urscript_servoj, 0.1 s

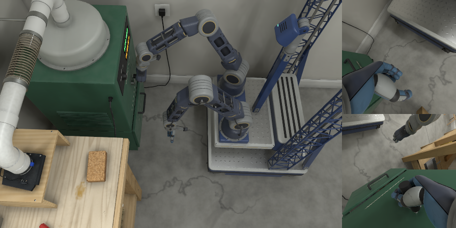R joints 24 29 41 92 -17 52 -78, 721 -90 506, 26 -49 -83, 0 87 -50, 0, tips 11 43 101, 18 38 103, 3 44 104, -9 35 100. L joints 7 32 3 131 1 18 -96, 540 184 294, 0 57 -82, 0 82 57, 40, tips 12 -13 105, 17 -66 105, 3 -66 105, -10 -66 102. Torso joints 85. Camera 510 766 1818, 3 -43 -90, -100 -4 -1
servoj([0.4117, 0.5131, 0.7173, 1.6080, -0.3051, 0.9086, -1.3541]) # right
rq_move(255) # right
set_thumb([0.011, 0.043, 0.101]) # right
set_index([0.018, 0.038, 0.103]) # right
set_middle([0.003, 0.044, 0.104]) # right
set_ring([-0.009, 0.035, 0.100]) # right
servoj([0.1242, 0.5551, 0.0508, 2.2812, 0.0247, 0.3072, -1.6790]) # left
rq_move(128) # left
set_thumb([0.012, -0.013, 0.105]) # left
set_index([0.017, -0.066, 0.105]) # left
set_middle([0.003, -0.066, 0.105]) # left
set_ring([-0.010, -0.066, 0.102]) # left
set_torso([0.085])

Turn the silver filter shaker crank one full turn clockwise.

servoj([0.4292, 0.5138, 0.7206, 1.6055, -0.2973, 0.9140, -1.3729]) # right
set_thumb([0.018, 0.073, 0.078]) # right
set_index([0.016, 0.017, 0.089]) # right
set_middle([0.004, 0.033, 0.098]) # right
set_ring([-0.009, 0.035, 0.099]) # right
servoj([0.1235, 0.5558, 0.0505, 2.2813, 0.0246, 0.3061, -1.6787]) # left
set_middle([0.003, -0.065, 0.105]) # left
